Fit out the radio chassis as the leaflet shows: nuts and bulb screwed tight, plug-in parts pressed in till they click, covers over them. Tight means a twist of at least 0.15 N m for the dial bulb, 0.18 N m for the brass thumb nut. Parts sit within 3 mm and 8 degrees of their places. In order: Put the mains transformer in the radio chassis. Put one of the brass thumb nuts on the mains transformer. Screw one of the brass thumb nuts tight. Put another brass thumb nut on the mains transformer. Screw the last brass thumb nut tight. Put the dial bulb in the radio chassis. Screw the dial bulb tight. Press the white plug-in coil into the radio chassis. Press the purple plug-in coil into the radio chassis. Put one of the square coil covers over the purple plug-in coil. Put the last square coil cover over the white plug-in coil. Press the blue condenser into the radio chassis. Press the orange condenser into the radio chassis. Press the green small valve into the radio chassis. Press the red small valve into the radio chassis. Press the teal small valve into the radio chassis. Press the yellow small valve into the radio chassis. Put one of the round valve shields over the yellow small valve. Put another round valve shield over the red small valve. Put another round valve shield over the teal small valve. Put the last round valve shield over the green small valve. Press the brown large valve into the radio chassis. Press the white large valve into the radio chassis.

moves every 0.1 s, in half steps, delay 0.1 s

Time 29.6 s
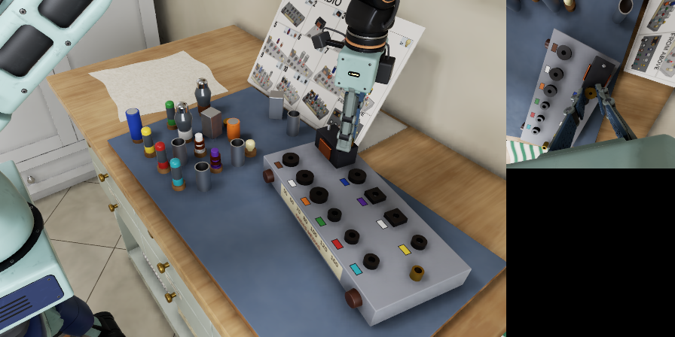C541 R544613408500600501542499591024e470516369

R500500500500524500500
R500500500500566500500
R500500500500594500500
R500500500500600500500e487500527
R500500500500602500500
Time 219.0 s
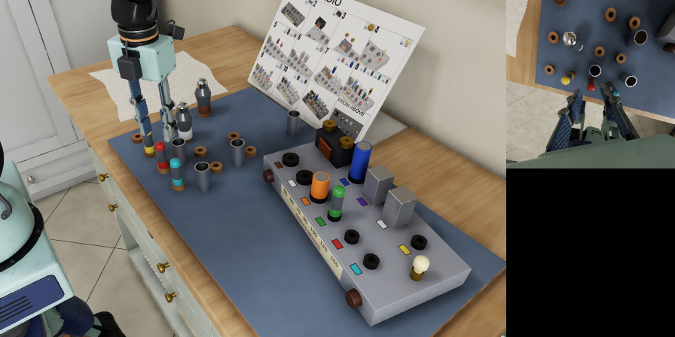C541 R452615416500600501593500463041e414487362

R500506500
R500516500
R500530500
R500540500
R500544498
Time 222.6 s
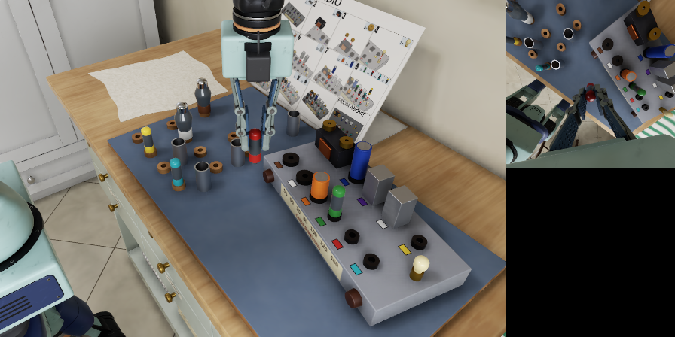C541 R508596380500600500599500513019e429489361

R591482443500476498500
R589484445500476498500
R585488446500478498500
R579496450500480498500
R568508458500482498500
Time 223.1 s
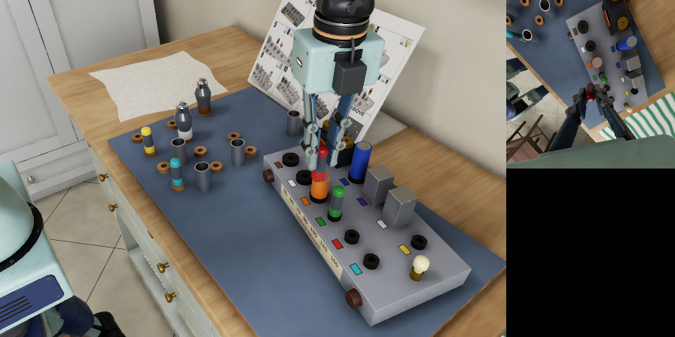C541 R530593367500600501595500532019e446496363

R554522467500486498500
R544534472498490498500
R531548482498492498500
R519556491500494498500
R508550494e518516509
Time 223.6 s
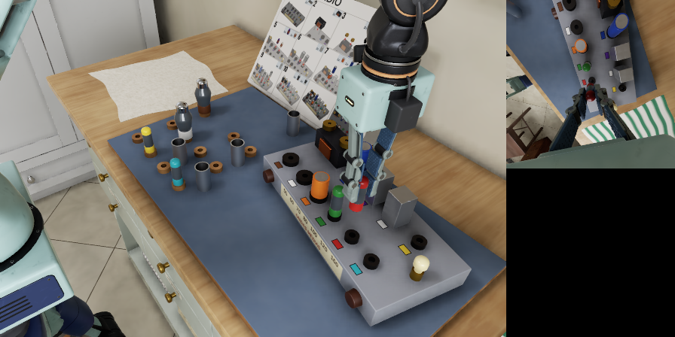C541 R540605360500600500591499541019e458503363

R502538498
R498520502
hold
R500498500
hold
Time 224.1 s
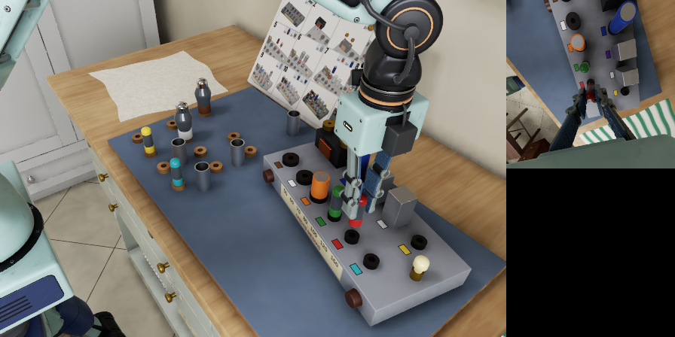C541 R540608360501600500591499541019e459505364

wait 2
R500508500
R500518500
R500526498
R500530498
R500530500
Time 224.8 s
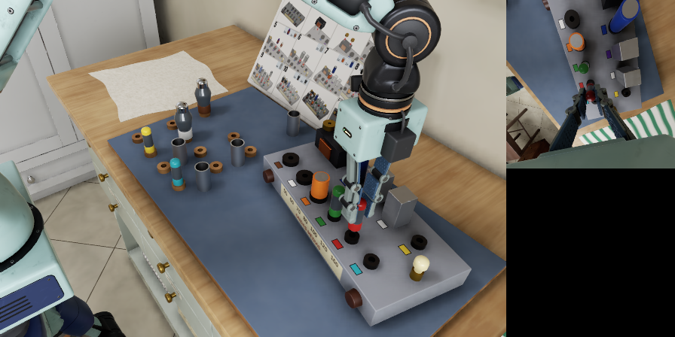C541 R541614360501600500591499541019e461506364

R500524500
R500522500
R500526500
R502530500
R502532500
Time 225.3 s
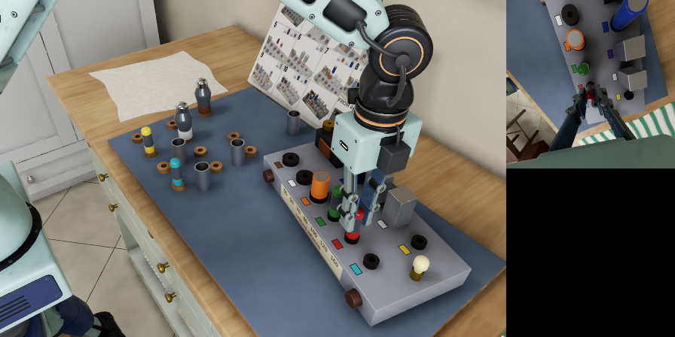C541 R540616360502600500591498541019e462507364

hold
R500530500
R500516500
R500502500
R500496500
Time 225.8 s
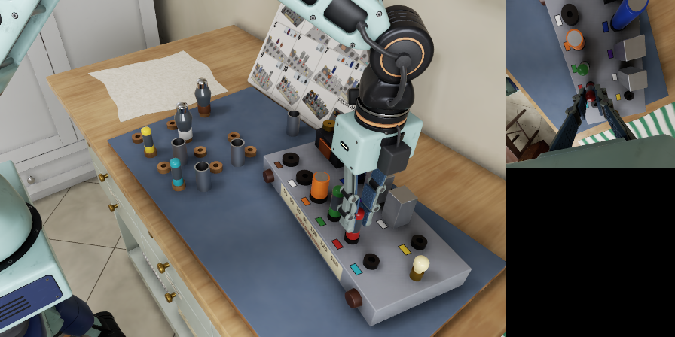C541 R541616360501600500591499541019e462507364

R500494500
hold
hold
R500496500500500500518
R500498500
hold
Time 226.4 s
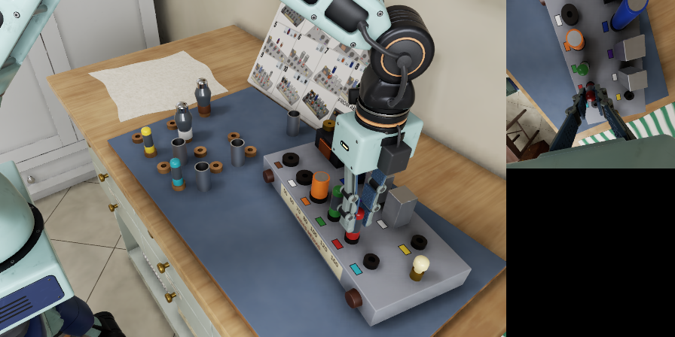C541 R541616360501600500591499541026e461506364

R500502500
hold
hold
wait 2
R500480500
R498458500500500500504
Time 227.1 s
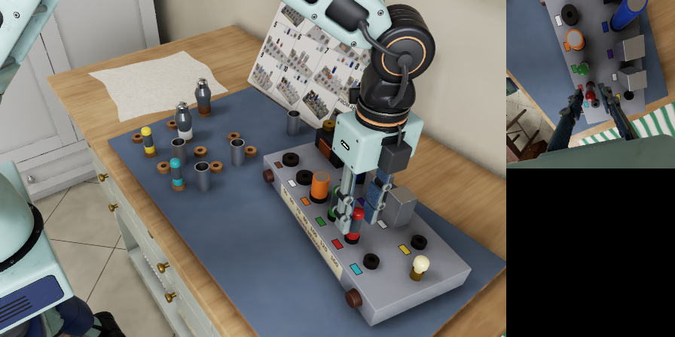C541 R541616360501600500591499541037e461506364

R490438503
R477434513500498502500
R450454527500494502500e448466505
R424484542500490500500
R409504551500490500500
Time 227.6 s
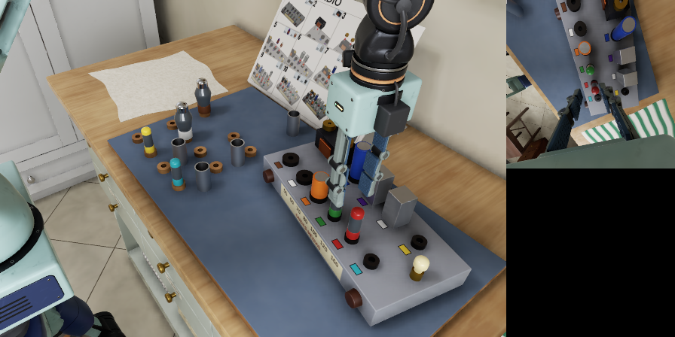C541 R533602364501600501590499544041e449498363

R403512553500490502500
R403514551500488502500
R403514553500488502500
R403512553500490502500
R403512553500490502500
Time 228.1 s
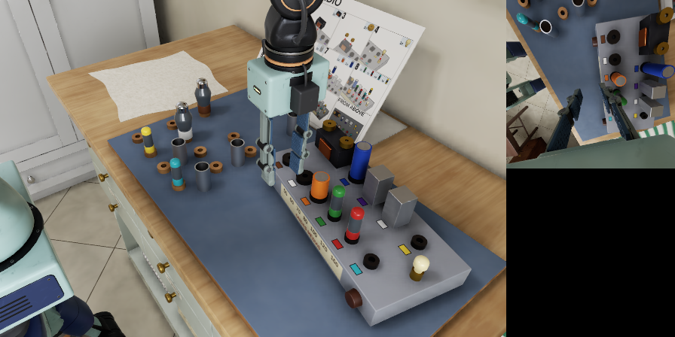C541 R506605378501600501585499553041e431489360

R403512551500488502500
R403512551500488502500
R401514553500488502500
R403514553500490502500
R403514553500490502500
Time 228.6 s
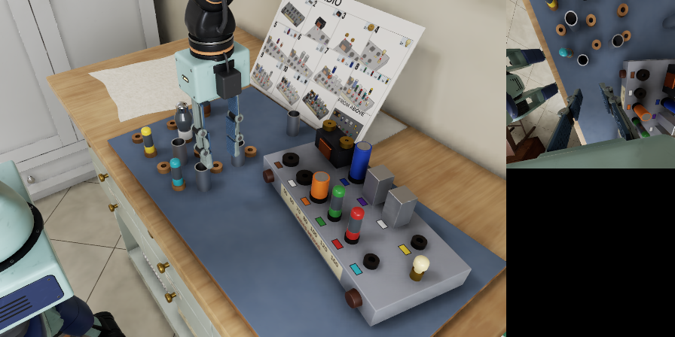C541 R480609393501600500579499562041e419486355

R409514549502490500500
R432524536502492502500
R461530522500494502500
R483522511
hold
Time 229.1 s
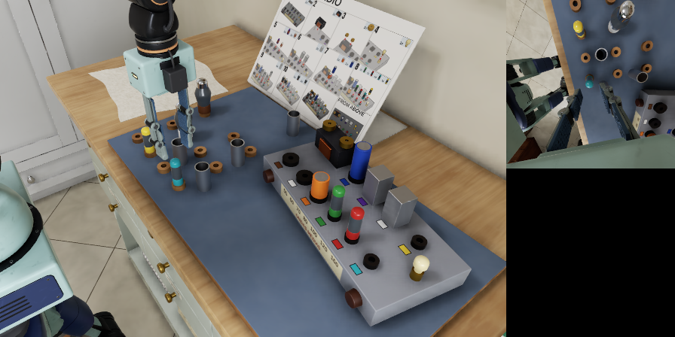C541 R462615403501600500574499567041e416486356

hold
hold
hold
hold
R500508500
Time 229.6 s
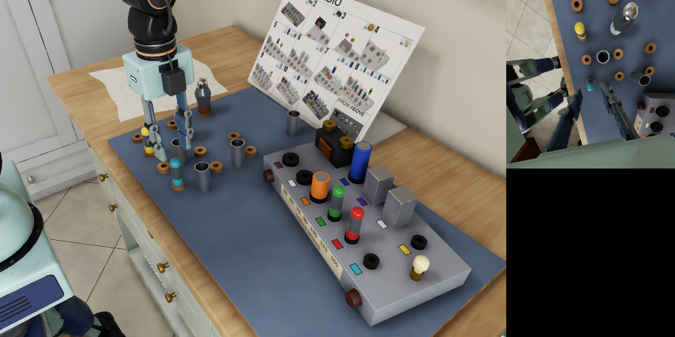C541 R462615403501600500574499567041e416486356

R500516500
R500530500
R500540500
R500544500
R500542500
